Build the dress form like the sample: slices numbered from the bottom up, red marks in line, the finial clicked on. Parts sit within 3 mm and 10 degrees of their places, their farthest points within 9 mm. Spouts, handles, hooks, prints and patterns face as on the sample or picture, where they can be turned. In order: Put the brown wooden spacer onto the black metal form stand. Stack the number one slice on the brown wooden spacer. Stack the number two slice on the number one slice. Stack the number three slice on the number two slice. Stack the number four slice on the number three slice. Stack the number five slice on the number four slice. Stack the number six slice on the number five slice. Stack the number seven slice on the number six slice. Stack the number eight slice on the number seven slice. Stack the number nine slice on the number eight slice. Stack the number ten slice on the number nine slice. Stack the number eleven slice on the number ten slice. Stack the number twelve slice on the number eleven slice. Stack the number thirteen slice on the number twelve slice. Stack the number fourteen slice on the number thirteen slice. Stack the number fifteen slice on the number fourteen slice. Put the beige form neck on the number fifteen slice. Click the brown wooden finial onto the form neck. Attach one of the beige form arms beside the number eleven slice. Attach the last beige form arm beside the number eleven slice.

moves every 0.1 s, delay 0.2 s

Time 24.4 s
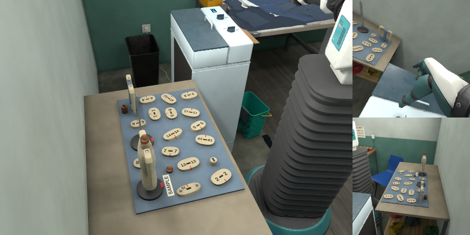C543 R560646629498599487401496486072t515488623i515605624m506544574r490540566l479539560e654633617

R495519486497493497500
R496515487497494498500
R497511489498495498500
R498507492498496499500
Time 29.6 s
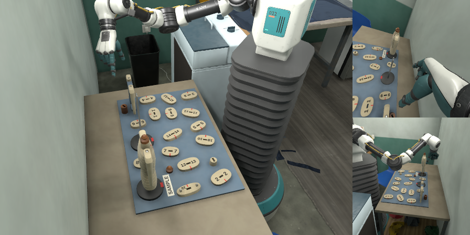C543 R442658491520598496482500402072t515488623i515605624m506544574r490540566l479539560e491644564

R491538516t500505501i500495501
R490547519500498499500t500512501i500489501
R490551521t500513501i500487501
R491552522t500513500i500487500
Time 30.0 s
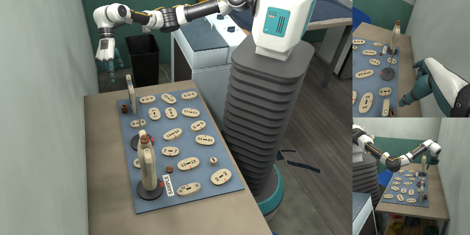C543 R439671496522598496483500401067t515491624i516602625m506544574r490540566l479539560e492645567

R492553523t500512500i500487500
R493553523t500513500i500487500
R493553523t500503500i500497500
R495552523t500512499i500489499m500500499r500501499l500500499
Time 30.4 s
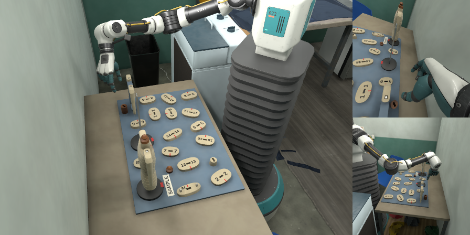C543 R434693505522597497484500401042t515507624i516584625m506544574r490540566l479539560e494649570

R497551524500500501500t500503500i500495500m501500500r500501500l501500500
R501548522t500503500m500500501
R503542519500501502500t500504500i500495500m500500501
R504531512t501520496i502481496m500500497r500500498l500500498
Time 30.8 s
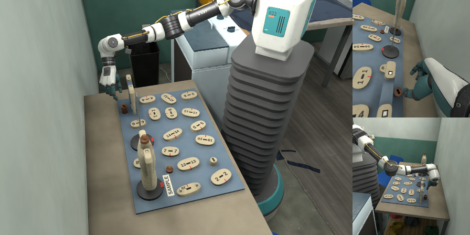C543 R432714515522597496484500401028t515516624i516575625m506544574r490540566l479539559e497654568

R504520506t500505500i500495500m500500499r500499500l499500500
R504508501t500496501i499507501r500500501
R503502500501500500500m500500502l500500501
hold
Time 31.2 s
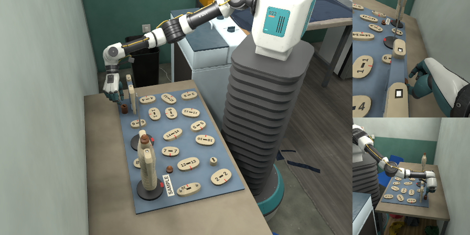C543 R432726519521598496483499401010t516528623i517563623m506544572r490540565l479539559e498657565

hold
hold
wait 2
R503496500
hold
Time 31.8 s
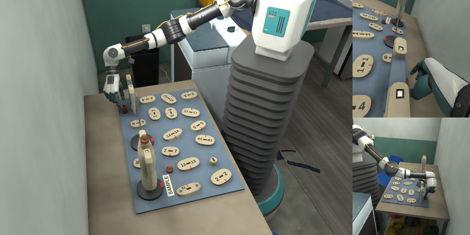C543 R432727519521598497483500401027t515518625i515575625m506544574r490540566l479539560e498658564

hold
hold
R504504500
R505510499
R506514499
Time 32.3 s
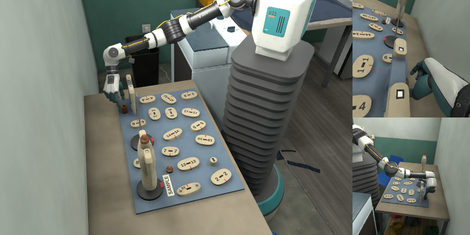C543 R433727519521598497483500401027t515518625i515575625m506544574r490540566l479539560e498658565

R506513499t500505500i500495500
R505511500500500501500t500506499i500496499m500500499r500500499
R505508500t500504500i500496500m499500500
R504504500t500505499i500496499m500500499
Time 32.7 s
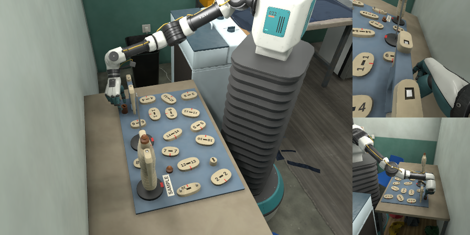C543 R434732519521598497483500401026t515519625i515575625m506544574r490540566l479539560e499659562

Rt499500500i500499500m500500501
Rt500504499i500496499m501500500
Rt500498501i500501501m500500501
Rt500502500i500499500
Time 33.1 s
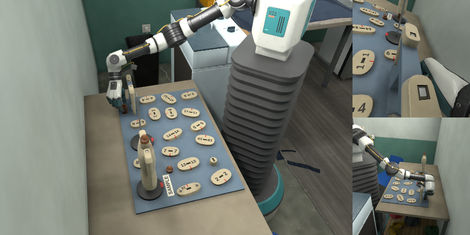C543 R435735519520598496483500401018t515524624i515570625m506543574r490540566l479539560e499660560

Rt501507499i501494499m500500498r500500498l500500498
R502498501t501514497i501487497m500500497r500500497l501500497
Rt501514497i501487497m500500497
R502498500m500500497r500500497l501501497
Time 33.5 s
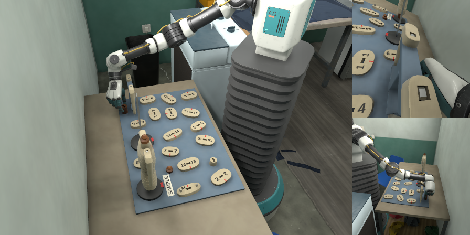C543 R434735519520598496483500401017t515525624i515569625m506543574r490540565l479539559e499660560

R502494500i502487497m500500497r500500497
R502486499m500500497l500500498
R501475495500501500500m500500497r500500497l500500498
R500465487500503500500
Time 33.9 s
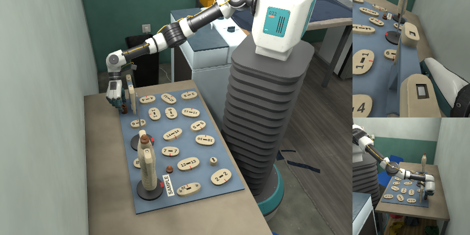C543 R434735519520598496483500401015t515526624i515568625m507543570r490540561l479540555e499660560

R500459477500505499500m500500497r500501497l500501498
R500456468499507499500
R502456464499507499500m500500497l500501498
R506457465500508500500m500501498r499501499
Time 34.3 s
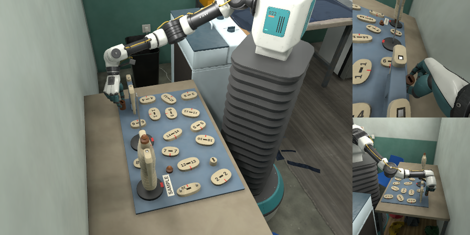C543 R434724514521598496480500402015t515526624i516568625m507544566r490540558l479540553e499659567

R510459468500508500500
R515459470500508500500
R518459472500507500500m500501499r500501499l500501500
R520457472500508500500
